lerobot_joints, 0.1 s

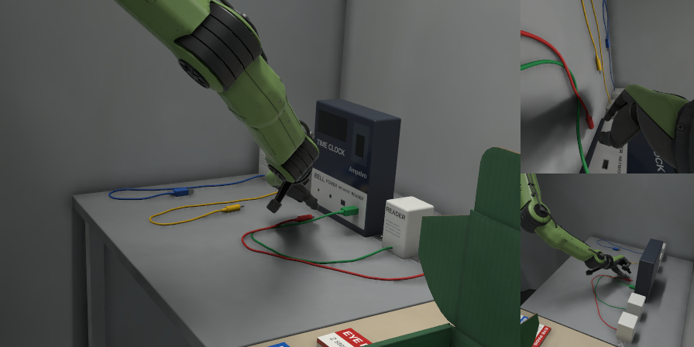R joints -27 52 67 18 -5, 359 -581 46, 50 -56 -66, 78 63 6, 13, tips 15 27 124, 15 67 125, 6 44 74, -10 40 66. Torso joints 827. Base. Camera -937 -513 484, 96 1 -29, 3 -100 4
{"j1.pos": -26.6, "j2.pos": 51.8, "j3.pos": 66.7, "j4.pos": 18.3, "j5.pos": -5.3, "grip.pos": 14, "thumb_x.pos": 14.6, "thumb_y.pos": 26.6, "thumb_z.pos": 124.4, "index_x.pos": 15.2, "index_y.pos": 66.6, "index_z.pos": 125.4, "middle_x.pos": 6.2, "middle_y.pos": 43.7, "middle_z.pos": 74.2, "ring_x.pos": -9.6, "ring_y.pos": 39.9, "ring_z.pos": 65.9, "t1.pos": 826.6, "forward.pos": 0.0, "left.pos": 0.0, "turn_left.pos": 0.0}

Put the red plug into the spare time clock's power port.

{"j1.pos": -23.2, "j2.pos": 47.5, "j3.pos": 59.9, "j4.pos": 25.8, "j5.pos": -11.3, "grip.pos": 14, "thumb_x.pos": 14.8, "thumb_y.pos": 26.4, "thumb_z.pos": 124.4, "index_x.pos": 15.0, "index_y.pos": 67.0, "index_z.pos": 125.4, "middle_x.pos": 6.3, "middle_y.pos": 43.1, "middle_z.pos": 74.0, "ring_x.pos": -9.6, "ring_y.pos": 40.1, "ring_z.pos": 65.4, "t1.pos": 826.7, "forward.pos": 0.2, "left.pos": 0.0, "turn_left.pos": 0.0}
